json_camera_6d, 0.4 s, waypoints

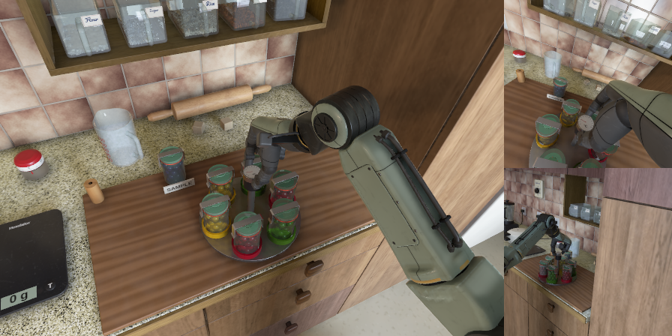R 3 6 661, -30 70 64, -27 -71 65, 21, tips 20 27 149, 20 82 150, 9 53 76, -13 51 68. Base. Camera 654, 4 -69 -73
{"arm": {"position": [0.003, 0.006, 0.661], "rotation": [-0.912, -0.020, -0.409, -0.275, -0.711, 0.648], "gripper": 0.021, "thumb": [0.020, 0.027, 0.149], "index": [0.020, 0.082, 0.150], "middle": [0.009, 0.053, 0.076], "ring": [-0.013, 0.051, 0.068]}, "base": [0.000, 0.000, 0.000]}

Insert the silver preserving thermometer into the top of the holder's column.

{"arm": {"position": [0.004, -0.003, 0.652], "rotation": [-0.917, -0.025, -0.398, -0.266, -0.708, 0.655], "gripper": 0.030, "thumb": [0.020, 0.021, 0.149], "index": [0.019, 0.090, 0.150], "middle": [0.009, 0.053, 0.080], "ring": [-0.013, 0.050, 0.071]}, "base": [0.001, 0.000, 0.001]}
